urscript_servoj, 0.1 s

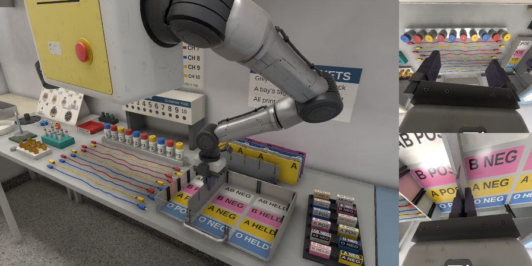R joints 58 26 -124 113 39 -65 -76, 253 -98 80, 0 -1 -100, 9 -100 1, 4. L joints 10 56 -14 122 61 -102 32, 393 369 310, 6 -6 -100, -6 -100 5, 94. Torso joints 606. Base. Camera -354 -528 609, 72 56 -41, 61 -79 -1
servoj([1.0069, 0.4483, -2.1606, 1.9711, 0.6863, -1.1395, -1.3343]) # right
rq_move(245) # right
servoj([0.1808, 0.9704, -0.2377, 2.1344, 1.0630, -1.7783, 0.5588]) # left
rq_move(0) # left
set_torso([0.606])
set_base([0.000, 0.000, 0.0000])

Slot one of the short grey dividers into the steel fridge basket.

servoj([0.9862, 0.4394, -2.1648, 1.9313, 0.6744, -1.1164, -1.3412]) # right
rq_move(255) # right
